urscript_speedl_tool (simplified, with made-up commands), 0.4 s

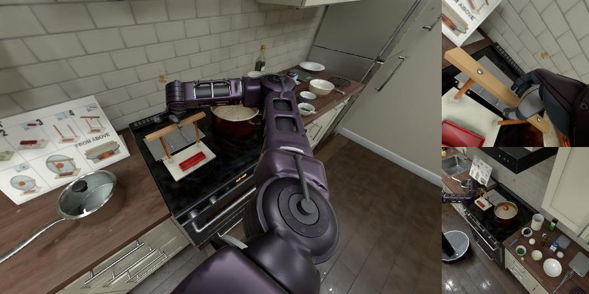R -176 381 467, 5 99 10, -58 -5 82, 38, tips 12 14 105, 20 64 105, 6 64 105, -8 34 55, -18 33 48. Base. Camera 579, 0 74 67, 100 0 0

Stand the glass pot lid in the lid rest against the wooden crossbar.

speedl(in_tool([0.009, 0.013, -0.088, 0.00, 0.02, -0.15]), a=5)
rq_move(0)
set_thumb([0.000, -0.062, -0.005])
set_index([0.000, 0.060, -0.003])
set_middle([0.000, 0.064, 0.000])
set_ring([0.000, 0.000, 0.000])
set_little([0.000, 0.000, 0.005])
set_base([0.000, 0.000, 0.000])
